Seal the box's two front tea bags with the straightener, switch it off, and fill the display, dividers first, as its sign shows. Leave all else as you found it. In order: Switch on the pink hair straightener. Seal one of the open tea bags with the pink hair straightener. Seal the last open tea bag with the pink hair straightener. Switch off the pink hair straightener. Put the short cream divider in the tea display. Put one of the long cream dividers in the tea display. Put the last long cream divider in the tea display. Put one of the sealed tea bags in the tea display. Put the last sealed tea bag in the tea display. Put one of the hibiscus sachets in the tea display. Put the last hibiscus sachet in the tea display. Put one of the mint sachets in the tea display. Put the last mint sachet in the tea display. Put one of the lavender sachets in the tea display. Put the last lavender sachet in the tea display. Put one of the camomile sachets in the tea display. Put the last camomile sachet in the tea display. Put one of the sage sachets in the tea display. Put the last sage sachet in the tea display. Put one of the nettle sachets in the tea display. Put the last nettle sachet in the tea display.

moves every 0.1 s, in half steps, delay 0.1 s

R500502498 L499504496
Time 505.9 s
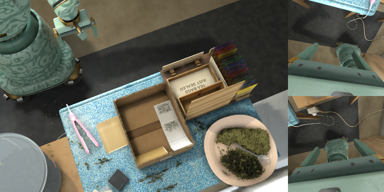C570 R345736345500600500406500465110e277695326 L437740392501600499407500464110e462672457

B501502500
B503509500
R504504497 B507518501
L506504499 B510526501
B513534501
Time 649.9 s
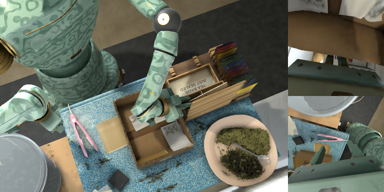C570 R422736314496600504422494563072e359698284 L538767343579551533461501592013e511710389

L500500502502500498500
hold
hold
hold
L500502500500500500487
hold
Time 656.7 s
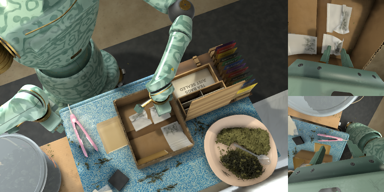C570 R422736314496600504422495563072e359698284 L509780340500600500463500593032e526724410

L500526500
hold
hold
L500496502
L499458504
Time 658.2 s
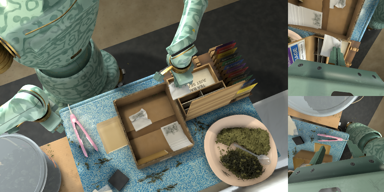C570 R422736314496600504422494563072e359698284 L528753356504599490462511592002e536709430

L587510560487498494500
L587514560486498492500
L580524556489500494500
L555546540493500495500
L527560521
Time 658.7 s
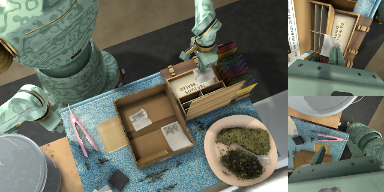C570 R422736314496600504422495563072e359698284 L550757372508598480462522590002e537715453

L507544507498500498500
L502516502
hold
hold
hold
L498538500
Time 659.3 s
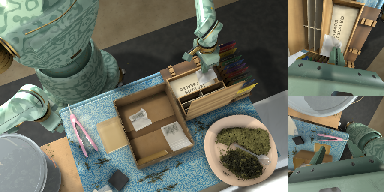C570 R422736314496600504422495563072e359698284 L552764373509597478462524590002e536720457

L498572500500498500500
L500574502502498498500
L500554502
L498530502
hold
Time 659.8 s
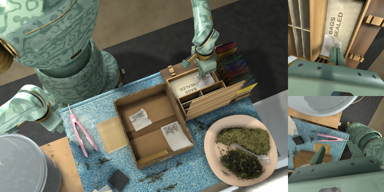C570 R422736314496600504422495563072e359698284 L552779373510597480462523590002e535726457

hold
hold
L498500500500500500520
hold
L500502500
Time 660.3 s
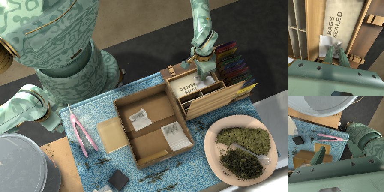C570 R422736314496600504422495563072e359698284 L552779374510597479462523590022e535726457

hold
L498476502
L495432507
L487402509
L474398501502500500500
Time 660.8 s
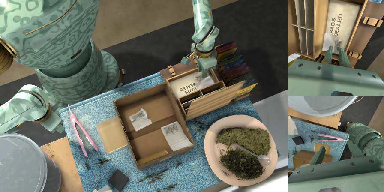C570 R422736314496600504422494563072e359698284 L551770374511597479462523589022e536724457

L452420485508500500510
L426452467514500499500
L408478455516498499500
L401490450516498499500
L402496448516500501500
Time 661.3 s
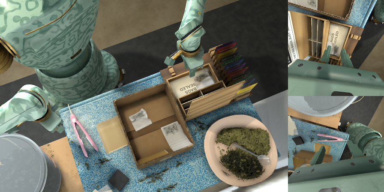C570 R422736314496600504422494563072e359698284 L531754365512599490461514591032e538711442

L404500447515500501500
L405506443512500500500
L409512438508500500500
L412518434507502503500
L413522431505502505500e458510408
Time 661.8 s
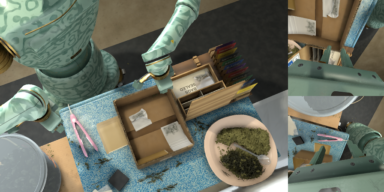C570 R422736314496600504422495563072e359698284 L509755351511599500461505592032e533706420

L413524431503502504500e450516412
L415524431503502504500
L427520441
L449516459500502502500
L473510479
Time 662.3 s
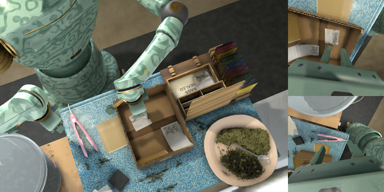C570 R422736314496600504422495563072e359698284 L488761334509600504462500593032e519708397

hold
L498502498
hold
hold
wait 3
L502500502
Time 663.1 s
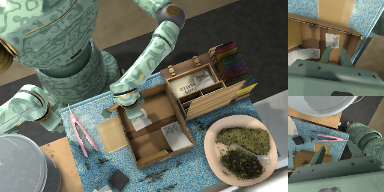C570 R422736314496600504422494563072e359698284 L486762332508600503463500593032e516709394

hold
hold
hold
L508540498497500507500
L516576497496500511500
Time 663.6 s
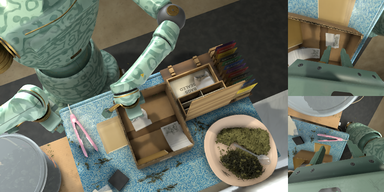C570 R422736314496600504422495563072e359698284 L487764332507600502463500593032e517712395

L518588499496498513500
L514576497496498509500
L506558499497500505500
L502542500498500502468
L500524502
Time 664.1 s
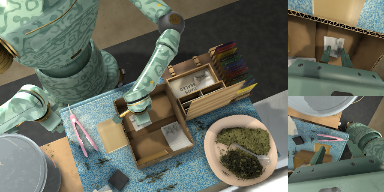C570 R422736314496600504422495563072e359698284 L490781331500600500463500593032e518725398

hold
L500502500
L500494500
L499458504
L498416509
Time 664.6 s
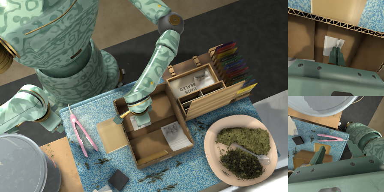C570 R422736314496600504422494563072e359698284 L490782331499600500462500593002e517726399

L496396511
L496396513
L513406524500500498500
L535420536495500497500
L561454549491500496500e543480563
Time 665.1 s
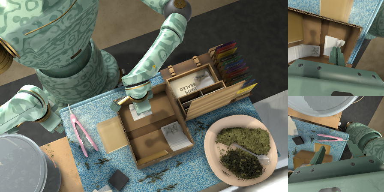C570 R422736314496600504422494563072e359698284 L493754337501600497462503593002e524707403

L577486558491498496500e549510582
L586506563489498494500
L588510562489500494500
L586510563489500494500
L586510563489498494500
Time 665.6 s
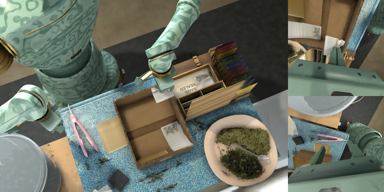C570 R422736314496600504422495563072e359698284 L515753353506599487462514591002e535712427

L585516561489498494500
L578526556489498494500
L555546540493500495500
L527558521497500496500
L508544509
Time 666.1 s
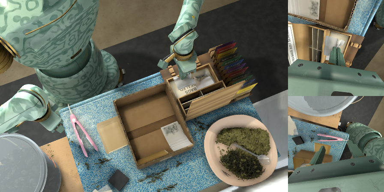C570 R422736314496600504422495563072e359698284 L532762365510597480462523590002e537720447

hold
hold
hold
hold
L500538498498500500500
L500572498
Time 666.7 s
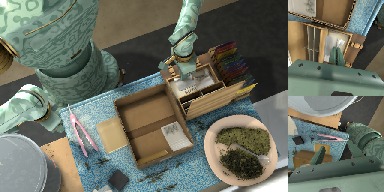C570 R422736314496600504422495563072e359698284 L532764365510597479462523590002e536723448

L500578500498500500500
L500556500
L498530500
hold
hold
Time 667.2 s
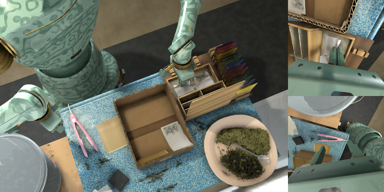C570 R422736314496600504422495563072e359698284 L532779365510597479462524589002e535730449

hold
L500502500500500500520
hold
hold
hold
L497476505
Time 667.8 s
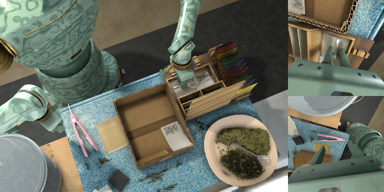C570 R422736314496600504422494563072e359698284 L532779365510597479462524589022e535730449

L496432509
L501402514498494500500
L510398522495484505500
L526420530490470510540
L541452535485454515540
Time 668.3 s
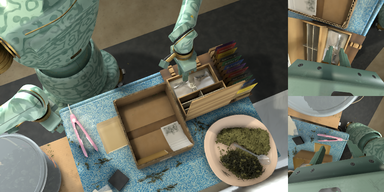C570 R422736314496600504422494563072e359698284 L533759368510597476454526585022e537718454

L552478537483444520540
L556492538481442520528
L556496538481442520500
L556498538481442518500
L558498538481442518500
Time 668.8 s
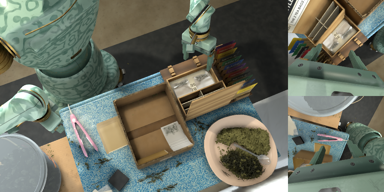C570 R422736314496600504422494563072e359698284 L546754377508594466418526552088e535717467

L556498538481442518500
L556496538481442518500
L558496538481442518500
L559498540481442520500
L559498540481442520500
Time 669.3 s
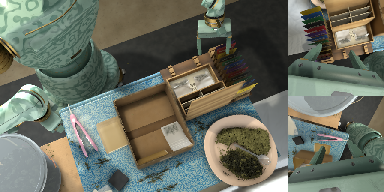C570 R422736314496600504422495563072e359698284 L563753388515588455401512492088e530715482

L549498533485452515500
L533498522490468510500
L516500511495484505500
L507502505498494500500
L500502502
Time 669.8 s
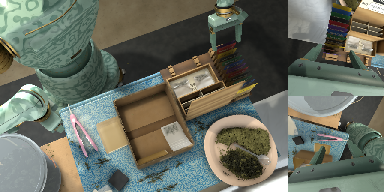C570 R422736314496600504422495563072e359698284 L572752394520585451408500461088e528714485

hold
hold
hold
L506508501502500500500
L513514502
L509524502
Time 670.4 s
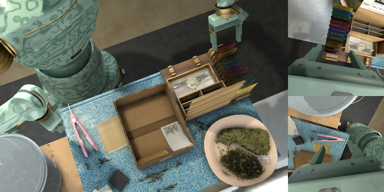C570 R422736314496600504422495563072e359698284 L573753395521585452408500460088e528714485

L502528502
L500520502
L500508500
hold
L498502500500500500497
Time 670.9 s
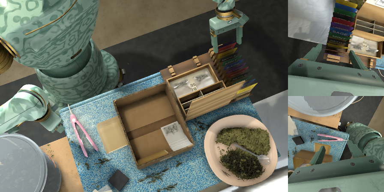C570 R422736314496600504422495563072e359698284 L574758395521585452408501460088e528715485

hold
L498500500500500500497
hold
L500500500500500500497
hold
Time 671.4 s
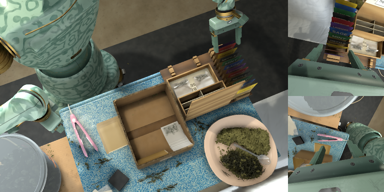C570 R422736314496600504422495563072e359698284 L574757395521585452408501460079e528715485

L500502500500500500497
hold
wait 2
L498478500
L498452500
L500424500
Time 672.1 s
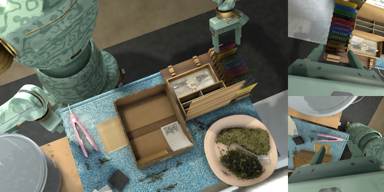C570 R422736314496600504422494563072e359698284 L574754395521585452408500460078e528714485

L500406500
L500394500
L495400493
L476434462
L460470428
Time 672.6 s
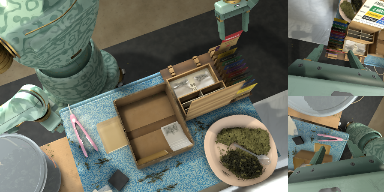C570 R422736314496600504422495563072e359698284 L573729393521585452408500460078e532709478

L450492408
L447500406e522492426
L446502409
L446500409500502500500
L445500407
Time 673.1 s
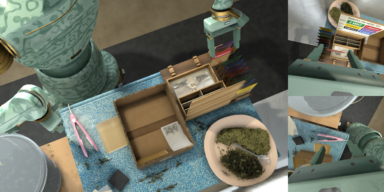C570 R422736314496600504422495563072e359698284 L562727372521585453408500460078e536708463

L445502407500500500500
L445502407
L448504410
L454518419500500500500
L464536432
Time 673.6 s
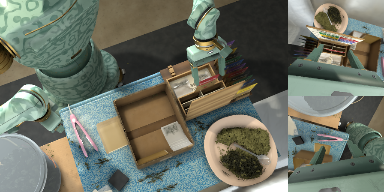C570 R422736314496600504422495563072e359698284 L546728344521586453408501460078e537707436

L481554457
L495562483
L502542498
L500516502
hold
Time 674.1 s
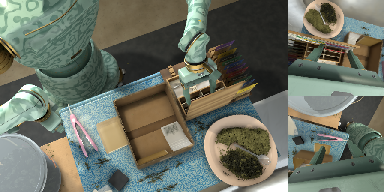C570 R422736314496600504422494563072e359698284 L543739336521586453408501460078e536712432

hold
hold
L500528500500500502500
L500556500502500502500
L500568500
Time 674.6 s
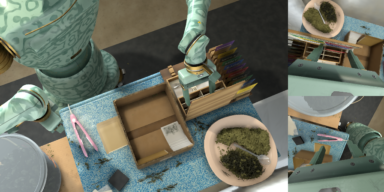C570 R422736314496600504422495563072e359698284 L543743336520586453408500460078e536714432

L500564500502500502500
L498550500
L498536500502500500506
L498518500
L498508500500500500500
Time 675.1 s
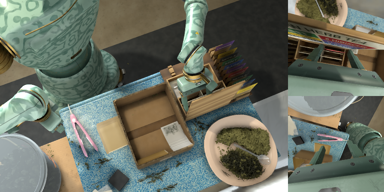C570 R422736314496600504422495563072e359698284 L543756336520587455408500460079e535721432

hold
hold
hold
hold
hold
